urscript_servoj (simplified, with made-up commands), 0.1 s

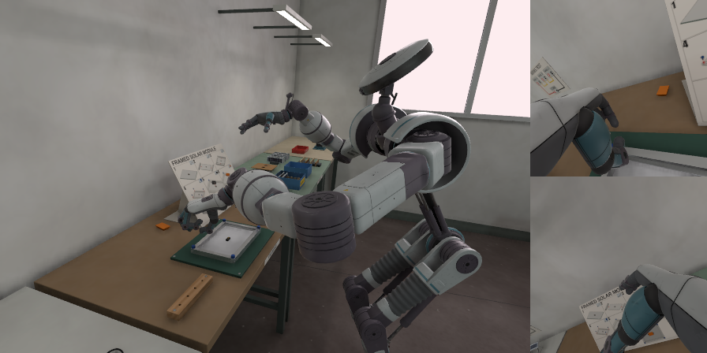R joints 24 65 30 138 -115 61 -80, 609 -338 1166, 49 76 -43, 82 -57 -9, 119, tips 21 -14 152, 30 130 154, 6 130 155. L joints 107 46 -92 114 27 -76 92, 784 131 869, 22 -3 -97, -95 -21 -21, 10, tips 25 -36 135, 26 -80 136, 8 -54 93. Torso joints 397. Camera 549 1076 1385, 0 -95 -30, -100 -1 4
right: servoj([0.4240, 1.1345, 0.5190, 2.4002, -2.0086, 1.0566, -1.4030])
right: rq_move(0)
right: set_thumb([0.021, -0.014, 0.152])
right: set_index([0.030, 0.130, 0.154])
right: set_middle([0.006, 0.130, 0.155])
left: servoj([1.8687, 0.8013, -1.5974, 1.9872, 0.4796, -1.3202, 1.6036])
left: rq_move(233)
left: set_thumb([0.025, -0.036, 0.135])
left: set_index([0.026, -0.080, 0.136])
left: set_middle([0.008, -0.054, 0.093])
set_torso([0.397])

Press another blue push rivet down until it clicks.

right: servoj([0.4219, 1.1322, 0.5201, 2.3996, -2.0087, 1.0564, -1.4055])
left: servoj([1.8374, 0.7575, -1.6067, 2.0426, 0.3371, -1.3787, 1.7116])
left: rq_move(235)
left: set_thumb([0.024, -0.037, 0.134])
left: set_index([0.026, -0.080, 0.135])
